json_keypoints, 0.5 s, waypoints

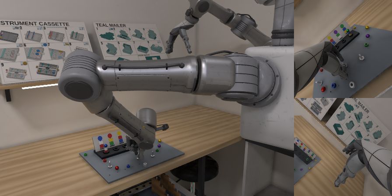R 545 -139 452, 0 0 -100, 100 0 0, 104, tips 9 -10 133, 25 112 135, 7 113 135, -11 113 131. L 525 174 23, 6 -2 -100, -94 34 -7, 9, tips 17 -33 123, 18 -70 124, 7 -46 80, -11 -43 71. Base. Camera -158 824 497, 67 -70 -23, -73 -69 -2
{"right": {"points": [545.2, -138.9, 571.6, 483.0, -139.0, 451.7, 606.7, -138.9, 451.4], "thumb": [8.8, -10.0, 133.1], "index": [24.9, 112.3, 134.9], "middle": [6.5, 112.7, 135.3], "ring": [-11.4, 113.1, 131.3]}, "left": {"points": [517.3, 176.2, 143.1, 511.3, 178.6, 22.4, 538.7, 168.8, 24.4], "thumb": [16.7, -32.7, 122.6], "index": [17.8, -69.7, 123.9], "middle": [6.7, -46.4, 79.9], "ring": [-10.6, -43.2, 71.3]}, "base": [0.0, 0.0, 0.000]}

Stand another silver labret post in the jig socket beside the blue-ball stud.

{"right": {"points": [544.8, -138.9, 571.7, 482.8, -139.0, 451.8, 606.5, -139.0, 451.6], "thumb": [8.8, -9.9, 133.1]}, "left": {"points": [517.2, 176.3, 140.2, 514.0, 177.8, 19.7, 536.1, 169.8, 21.3], "thumb": [17.7, -37.7, 122.6], "index": [18.8, -65.2, 123.9], "middle": [6.6, -46.9, 79.6], "ring": [-10.5, -43.2, 71.4]}, "base": [-0.2, 0.0, 0.000]}
